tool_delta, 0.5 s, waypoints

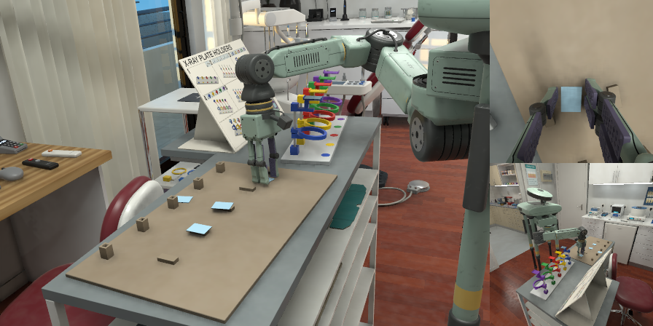R 23 439 1046, 6 99 -10, -67 -4 -74, 39. Base. Camera 468, -3 37 93, 100 7 0

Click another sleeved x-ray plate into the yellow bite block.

R500500502500500500490 B500500500
